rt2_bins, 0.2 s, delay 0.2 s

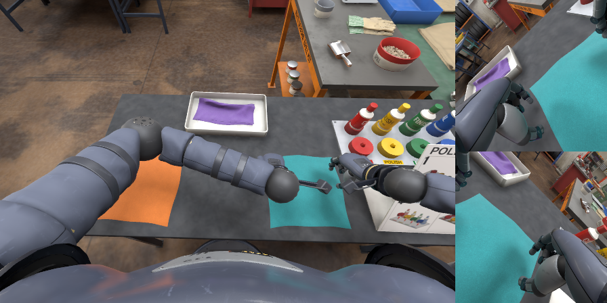R 364 -346 914, 0 0 -100, 99 12 0, 28, tips 15 17 124, 15 77 126, 6 44 74, -10 41 65, -21 39 59. L 365 -140 912, 0 0 -100, -99 12 0, 28, tips 15 -17 124, 15 -76 126, 6 -43 74, -10 -40 66, -22 -39 60. Base. Head 0 60. Camera 116 -1 1504, 50 0 -87, 0 -100 0

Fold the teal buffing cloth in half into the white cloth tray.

0 119 123 118 128 128 128 180 128 128 128 128 128 128 128 128 128 128 128 128 128 128 128 120 122 118 128 128 128 182 128 128 128 128 128 128 128 128 128 128 128 128 128 128 128 128 128 128 128 128
